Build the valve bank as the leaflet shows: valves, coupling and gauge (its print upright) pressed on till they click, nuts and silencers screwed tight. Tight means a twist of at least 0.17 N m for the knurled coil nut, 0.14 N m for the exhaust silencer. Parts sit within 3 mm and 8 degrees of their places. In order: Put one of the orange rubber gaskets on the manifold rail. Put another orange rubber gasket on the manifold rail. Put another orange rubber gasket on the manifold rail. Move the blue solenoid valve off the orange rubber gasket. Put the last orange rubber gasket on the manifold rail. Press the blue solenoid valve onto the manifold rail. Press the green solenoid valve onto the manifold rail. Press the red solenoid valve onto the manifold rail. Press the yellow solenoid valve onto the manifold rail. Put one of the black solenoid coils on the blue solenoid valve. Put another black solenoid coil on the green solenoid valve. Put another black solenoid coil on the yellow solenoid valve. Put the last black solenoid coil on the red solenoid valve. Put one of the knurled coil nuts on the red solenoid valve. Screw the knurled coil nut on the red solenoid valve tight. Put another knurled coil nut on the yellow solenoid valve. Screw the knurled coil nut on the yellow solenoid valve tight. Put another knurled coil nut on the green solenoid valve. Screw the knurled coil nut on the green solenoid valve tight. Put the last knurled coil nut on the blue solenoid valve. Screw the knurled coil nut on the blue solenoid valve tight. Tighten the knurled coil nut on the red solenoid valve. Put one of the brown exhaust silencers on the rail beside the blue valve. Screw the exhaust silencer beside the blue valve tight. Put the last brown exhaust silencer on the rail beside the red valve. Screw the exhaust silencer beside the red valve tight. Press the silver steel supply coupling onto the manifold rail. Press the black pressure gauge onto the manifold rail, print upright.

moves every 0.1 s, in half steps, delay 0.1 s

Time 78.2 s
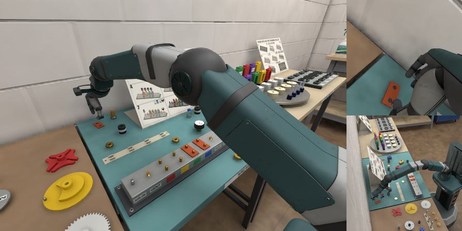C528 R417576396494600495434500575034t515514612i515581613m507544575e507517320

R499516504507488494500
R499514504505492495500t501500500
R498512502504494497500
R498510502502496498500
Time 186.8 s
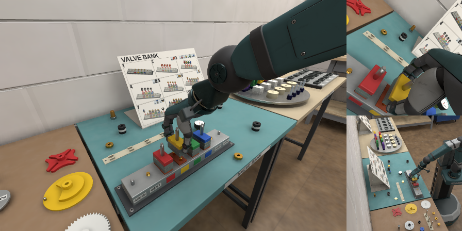C528 R498564336495600497442499581047t515514625i521576625m504576625e572476254

R498514498
R498518500
R500514500
R500510500
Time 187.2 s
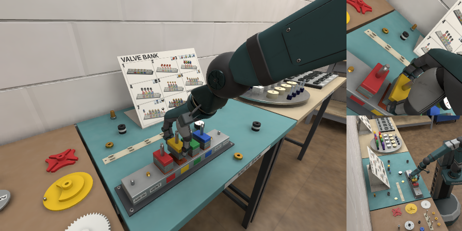C528 R497567336495600497442500581047t515514625i521576625m504576625e571476255

R500508500
R500508500
R500508500
hold
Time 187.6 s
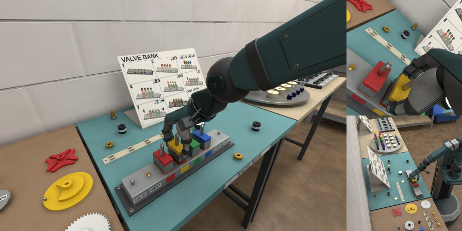C528 R497568336495600497442499581047t515513625i521575625m504576625e570476255

hold
hold
Rt501524495i499486497m500492498
R500504500t502536490i499478494m500488497
R500510500t502538490i499477494m500487497
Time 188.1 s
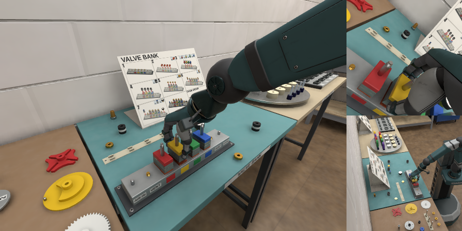C528 R497568336495600497442499581046t515514624i521575625m504576625e570476255

R500516500t503538489i500476494m500486497
R500520500
R500522500
R500526500
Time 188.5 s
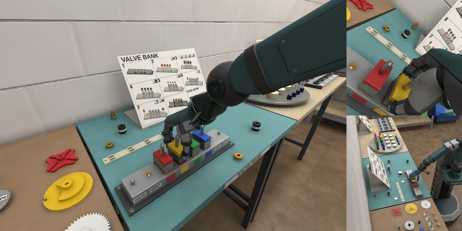C528 R497570336494600498442499581046t515514624i522574625m504575625e570476256

R500528500
R500522500
hold
R500512500
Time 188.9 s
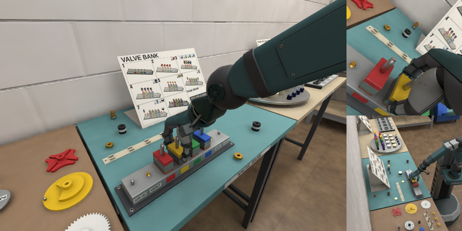C528 R497571336494600498442499581046t515514624i522574625m504575625e569477257

R500502500
R500496500
R500490500
R500490500
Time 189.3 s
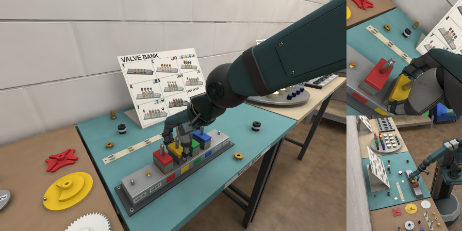C528 R497570336495600497442499581046t515514624i522574625m504575626e570477256

hold
hold
R500498500t501520497i499488498m500493498
R500502500t501500500i500499500m500499500
Rt500498500i500502500m500502500
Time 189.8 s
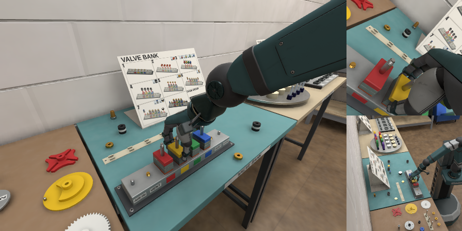C528 R497570336495600497442499581048t515513624i522575626m504576626e570476256

Rt500497500i500504500m500504500
R502500498t500493500i500510500m500510500
R502494498i500510500
R500480500t500498500i500506500
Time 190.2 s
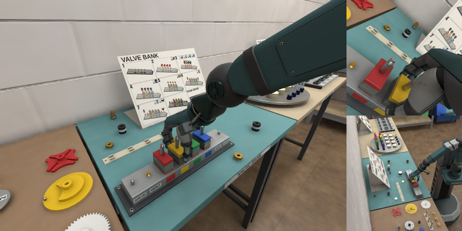C528 R497570336495600497442499581063t515506624i522584626m504584626e570476256

R500462500
R500444500t500502500i499500500m500500499
R500434500t500502500
R500436500
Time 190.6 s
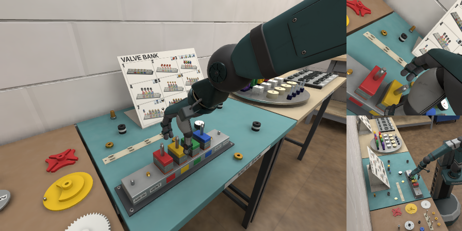C528 R497561336495600497442499581064t515507624i521586626m504586625e572476254

R500448500
R500468500
hold
hold
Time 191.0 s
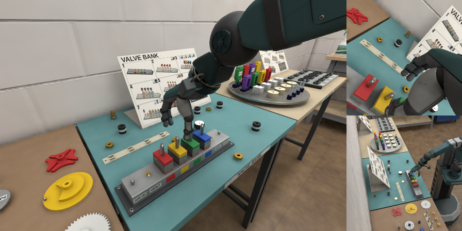C528 R497552336495600497442499581063t515508624i521586626m504586625e574476251

hold
hold
hold
R500502500
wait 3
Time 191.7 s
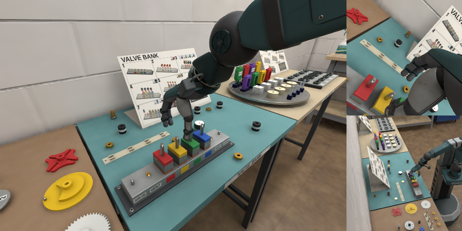C528 R497553336495600497442499581063t515508624i521586626m504586625e574476251

Ri500501500
Rt500495501i501506501m500503501
Rt500488500i502512500m501510501
Rt500483499i502516499m502516501
Rt500485498i502510499m502516499
Ri501507498m501511499
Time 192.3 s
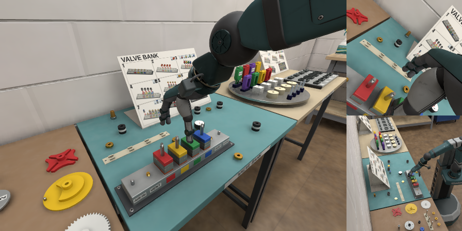C528 R497553336495600497442499581092t515493624i523602626m505599626e574476251

Rm501505499
hold
hold
B500500496
B499500484
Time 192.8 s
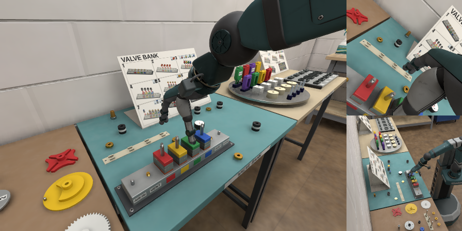C528 R497553336495600497442499581096t515488623i523602625m507606625e574476251

B497500466
B495500450
B494500438
R500500500500502500500 B493500430
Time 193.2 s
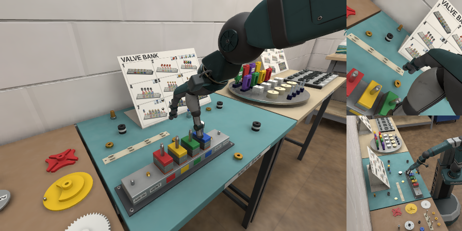C528 R508553346495600498451499587096t515488623i523602625m507606625e575476254

R500500502 B493500428
B493500432
R500500500500500500500 B494500443
B496500456
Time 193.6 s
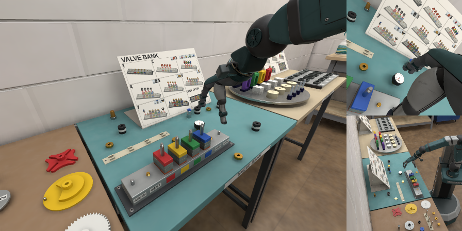C528 R530553362494600499469499595096t515488623i523602625m507606625e578476258

R500500498 B498500473
hold
R498500498
hold
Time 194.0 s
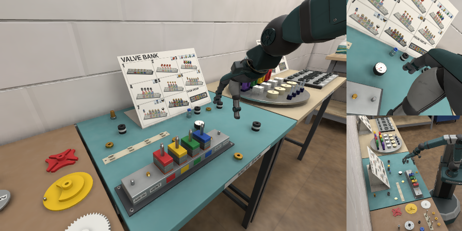C528 R538553366494600499476499597096t515488623i523602625m507606625e579476259

hold
hold
R512500508500502500500t500507501i500499500m500496500
R526500515500504498500t500516502i500490500m500488500
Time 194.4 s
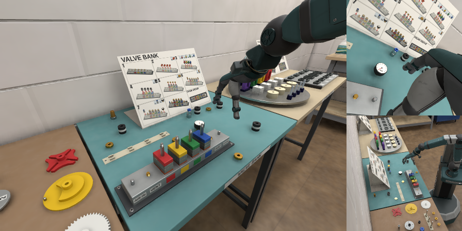C528 R538553366494600499475499597096t515488623i523602626m507606625e579476259

R539508522500508498500t500515501m500488500
R547518527502510498500t500512500i501494499m500488500
R553526530502510498500t500510500i501493499m500488500
R556526531502510498500t500512500i500490500m500488500
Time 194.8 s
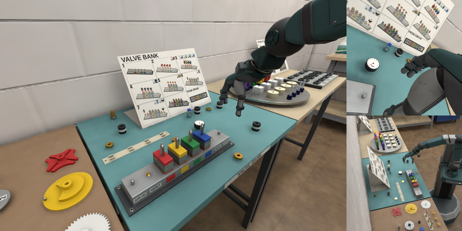C528 R545555371495600500481499598071t515506625i524591626m507591625e579476262

R558528531502510498500t500511500i500489500m500488500
R559528531501510496500t500503500i500489500m500495500
R563530526499510496500t500502500i500496500m500495500
R562530524500510498500t500502500i500496500m500496500
